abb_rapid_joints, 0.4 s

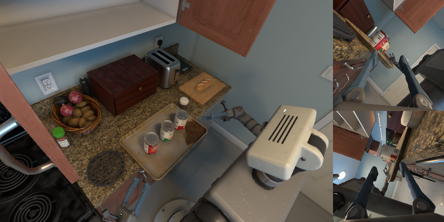R joints -23 44 22 95 -64 96 -61, 380 -365 958, 37 92 11, 47 -8 -88, 70. L joints -28 15 22 116 -79 93 -79, 323 211 950, 40 -87 27, -78 -17 60, 70. Camera 112 377 1768, 43 -51 -75, -66 -74 12
T_ROB_R: MoveAbsJ [-22.6,44.3,21.8,95.2,-64.3,96.4,-61.5], vmax, fine, tool0;
T_ROB_R: g_MoveTo 70.2;
T_ROB_L: MoveAbsJ [-28.1,14.6,22.0,115.9,-79.5,92.6,-79.2], vmax, fine, tool0;
T_ROB_L: g_MoveTo 69.5;

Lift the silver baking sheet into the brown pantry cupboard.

T_ROB_R: MoveAbsJ [-21.3,36.1,17.7,91.0,-59.1,96.2,-57.8], vmax, fine, tool0;
T_ROB_R: g_MoveTo 74.2;
T_ROB_L: MoveAbsJ [-28.5,6.5,18.9,110.0,-76.1,91.1,-69.8], vmax, fine, tool0;
T_ROB_L: g_MoveTo 72.5;
